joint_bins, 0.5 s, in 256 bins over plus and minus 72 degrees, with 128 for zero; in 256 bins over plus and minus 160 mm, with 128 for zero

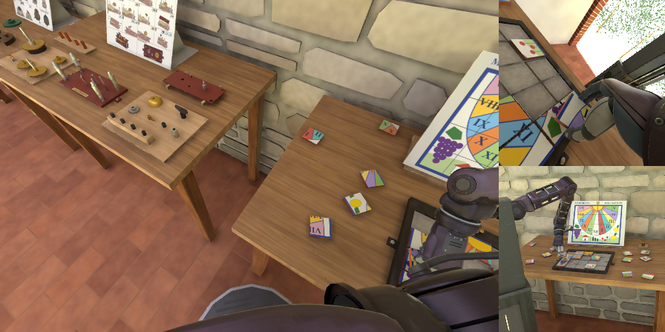R joints -6 109 -50 114 117 -62 -154, 144 -406 910, 0 0 -100, -87 49 0, 52, tips 13 5 104, 20 70 105, 5 71 106, -9 36 48, -18 35 44. Torso joints 723. Base. Camera 120 -10 1432, 55 -11 -83, -19 -98 0

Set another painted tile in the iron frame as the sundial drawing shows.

128 128 128 129 128 128 129 118 128 128 128 128 128 128 128 128 128 128 128 128 128 128 128 128 128 49 117
